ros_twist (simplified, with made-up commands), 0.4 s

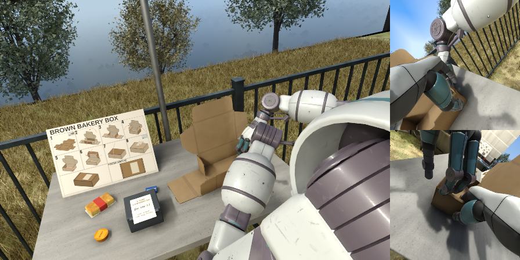R 744 -112 28, 0 3 -100, -3 100 3, 4, tips 23 70 149, 29 93 154, 6 95 153. L 643 -94 99, 24 -12 -96, -85 46 -27, 53, tips 21 -17 154, 30 -90 155, 6 -90 155. Base. Camera -52 454 722, 82 -30 -49, -40 -91 -10

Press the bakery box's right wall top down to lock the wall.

right_twist: {linear: {x: 0.000, y: 0.000, z: 0.000}, angular: {x: 0.00, y: 0.00, z: 0.00}}
right_gripper: {position: 0.000}
right_thumb: {thumb_x: 0.000, thumb_y: 0.000, thumb_z: 0.000}
right_index: {index_x: 0.000, index_y: 0.000, index_z: 0.000}
right_middle: {middle_x: 0.000, middle_y: 0.000, middle_z: 0.000}
left_twist: {linear: {x: -0.005, y: 0.011, z: -0.017}, angular: {x: -0.02, y: 0.01, z: 0.05}}
left_gripper: {position: 0.053}
left_thumb: {thumb_x: 0.000, thumb_y: 0.000, thumb_z: 0.000}
left_index: {index_x: 0.000, index_y: 0.000, index_z: 0.000}
left_middle: {middle_x: 0.000, middle_y: 0.000, middle_z: 0.000}
cmd_vel: {linear: {x: 0.000, y: 0.000}, angular: {z: 0.000}}
